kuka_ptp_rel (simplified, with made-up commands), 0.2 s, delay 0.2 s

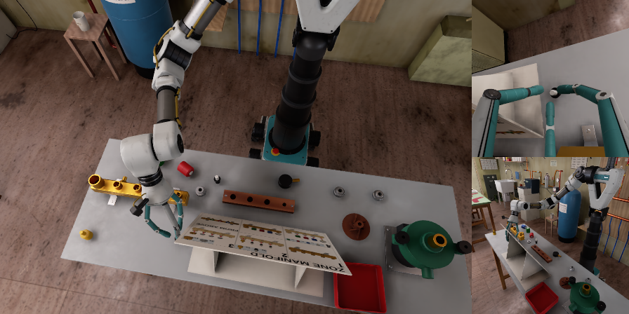R joints 25 38 -21 93 49 -73 150, 672 -332 70, 44 24 -86, -55 -69 -47, 26, tips 0 -20 199, 17 10 200, -17 9 199. Torso joints 471. Base. Camera 825 -108 947, -44 -9 -89, -18 98 -2

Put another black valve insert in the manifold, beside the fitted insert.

PTP_REL {A1 0.10, A2 -0.24, A3 -0.15, A4 -0.65, A5 -0.10, A6 0.38, A7 -0.32}
GRIP(26.2)
